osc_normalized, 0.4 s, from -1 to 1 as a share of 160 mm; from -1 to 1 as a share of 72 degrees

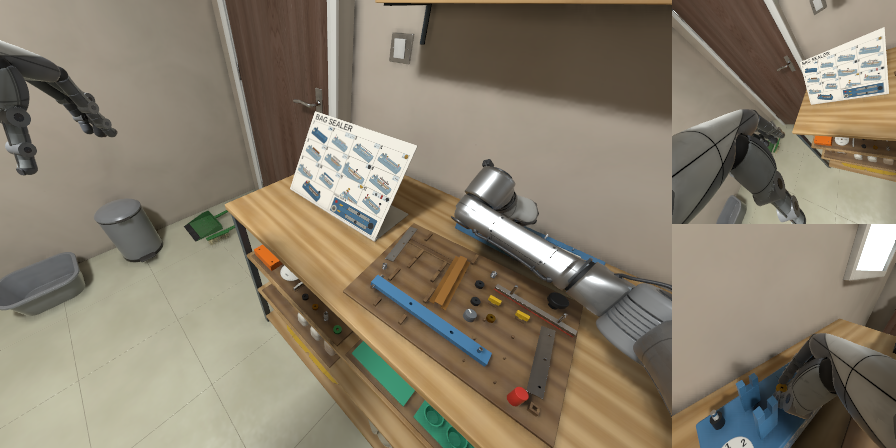R 759 -451 86, 51 -15 -85, -23 -97 4, 4, tips 16 38 134, 17 67 136, 7 48 67, -11 47 60. L 473 399 414, 0 0 -100, -100 0 0, 104, tips 9 10 133, 25 -112 135, 6 -113 135, -11 -113 131. Base. Camera 140 5 568, 76 5 -65, 6 -100 0

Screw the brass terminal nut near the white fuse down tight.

[-0.001, -0.003, -0.003, -0.003, -0.002, 0.117, 0.89, -0.001, -0.032, 0.007, -0.002, 0.036, 0.003, 0.000, 0.000, 0.000, 0.000, 0.000, 0.000, 0.000, 0.003, -0.001, 0.000, 0.000, 0.000, -1.00, 0.000, 0.000, 0.000, 0.000, 0.000, 0.000, 0.000, 0.000, 0.000, 0.000, 0.000, 0.000, 0.000, 0.000, 0.000]
